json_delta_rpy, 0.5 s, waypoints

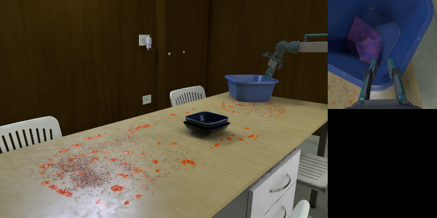R 936 16 173, 40 -19 -90, -21 -97 11, 28. Base. Camera 175 1880 437, 66 -70 -26, -73 -69 0

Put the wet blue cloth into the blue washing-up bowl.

{"arm": {"position": {"x": 11.4, "y": 25.7, "z": 34.8}, "rotation": {"roll": 4.9, "pitch": -1.6, "yaw": -19.5}, "grip": 0.58}, "base": {"forward": 0.0, "left": 0.2, "turn_left": 0.0}}
